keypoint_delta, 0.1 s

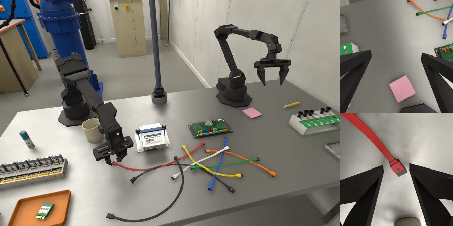R -233 630 513, -17 98 12, -82 -7 -57, 34. L 471 412 782, 0 79 -61, -99 7 9, 66. Camera 646, 0 60 80, 100 1 0

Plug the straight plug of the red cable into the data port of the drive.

R500500501500501499501501499 L500500500
